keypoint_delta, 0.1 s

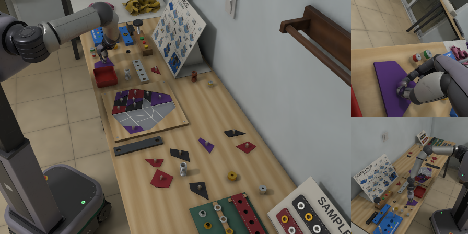R -374 987 1483, 0 100 1, -69 0 72, 1, tips 13 30 104, 13 50 105, 6 37 55, -8 35 50. Base. Camera 1002, -1 68 73, 100 1 0

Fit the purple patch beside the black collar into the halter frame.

R512462499496500501505500497t501505499i501495499m500500501r500500500
